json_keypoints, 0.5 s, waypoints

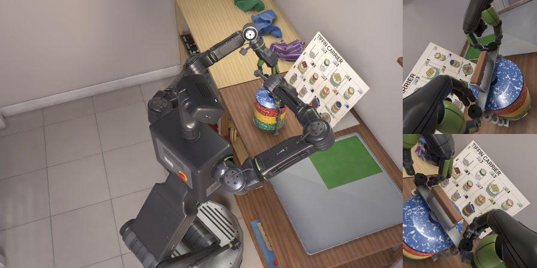R 498 -49 1044, -1 1 -100, 100 -3 -1, 20, tips 15 29 124, 24 64 126, 6 64 125, -11 43 56, -22 42 51. L 573 112 1047, 0 0 -100, -31 95 0, 29, tips 15 -25 124, 23 -69 125, 6 -69 125, -10 -40 66, -21 -39 60. Base. Camera -470 -662 2286, 38 47 -80, 74 -67 -4
{"right": {"points": [498.3, -49.9, 1163.6, 477.5, -48.1, 1043.8, 517.5, -49.2, 1043.5], "thumb": [15.3, 29.0, 124.5], "index": [23.9, 63.8, 125.6], "middle": [6.1, 64.3, 124.8], "ring": [-10.5, 43.4, 55.5], "little": [-22.0, 42.4, 50.8]}, "left": {"points": [573.2, 112.1, 1167.3, 565.9, 135.5, 1047.4, 580.9, 89.2, 1047.3], "thumb": [15.0, -25.5, 124.1], "index": [23.5, -69.4, 125.1], "middle": [6.0, -68.8, 125.1], "ring": [-9.8, -40.3, 66.0], "little": [-20.9, -39.0, 59.6]}, "base": [0.0, 0.0, 0.000]}

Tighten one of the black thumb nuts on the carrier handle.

{"right": {"points": [498.5, -50.2, 1163.9, 485.2, -48.7, 1044.0, 510.4, -49.4, 1043.8], "thumb": [16.2, 41.0, 121.4], "index": [22.7, 57.1, 123.6], "middle": [6.1, 59.5, 123.0], "ring": [-10.8, 43.7, 55.3], "little": [-21.2, 41.5, 51.4]}, "left": {"points": [572.7, 111.8, 1162.1, 568.6, 125.1, 1042.2, 577.1, 98.9, 1042.1], "thumb": [15.7, -30.1, 123.2], "index": [23.5, -65.9, 124.2], "middle": [6.0, -64.6, 124.1], "ring": [-9.8, -40.3, 63.0], "little": [-20.9, -39.0, 56.6]}, "base": [0.0, -0.2, 0.000]}
